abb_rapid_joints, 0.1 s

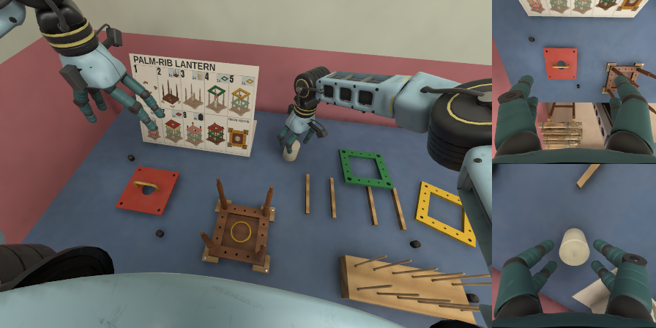R joints 96 8 -124 58 -66 67 88, 572 -73 82, 0 0 -100, -71 71 0, 55, tips 19 -36 131, 19 35 131, -19 35 131, -19 -35 131. L joints 103 76 -78 118 -75 110 -44, 382 311 315, 0 0 -100, 0 -100 0, 112, tips 19 66 131, 19 -66 131, -19 -66 131, -19 66 131. Torso joints 691. Base. Camera 123 14 598, 54 9 -84, 17 -98 0
T_ROB_R: MoveAbsJ [96.3,7.5,-123.6,57.5,-65.6,66.8,88.1], vmax, fine, tool0;
T_ROB_R: g_MoveTo 55.0;
T_ROB_R: Set_thumb [18.6,-35.9,130.9];
T_ROB_R: Set_index [18.6,35.3,130.8];
T_ROB_R: Set_middle [-18.6,35.4,130.8];
T_ROB_R: Set_ring [-18.6,-35.3,130.8];
T_ROB_L: MoveAbsJ [103.2,75.5,-78.1,118.4,-74.7,109.8,-44.0], vmax, fine, tool0;
T_ROB_L: g_MoveTo 111.7;
T_ROB_L: Set_thumb [18.6,66.1,131.0];
T_ROB_L: Set_index [18.6,-66.1,131.0];
T_ROB_L: Set_middle [-18.6,-66.1,131.0];
T_ROB_L: Set_ring [-18.6,66.1,131.0];
Set_torso [690.8];
Set_base [0.0,0.0,0.0];

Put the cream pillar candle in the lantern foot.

T_ROB_R: MoveAbsJ [93.7,6.6,-124.1,55.7,-66.4,64.9,87.8], vmax, fine, tool0;
T_ROB_R: g_MoveTo 55.4;
T_ROB_R: Set_thumb [18.6,-36.2,130.5];
T_ROB_R: Set_index [18.6,35.7,130.8];
T_ROB_R: Set_middle [-18.6,35.7,130.8];
T_ROB_R: Set_ring [-18.6,-35.7,130.8];
T_ROB_L: MoveAbsJ [103.3,75.6,-78.1,118.5,-74.6,109.8,-44.0], vmax, fine, tool0;
Set_base [-0.2,-0.1,0.0];
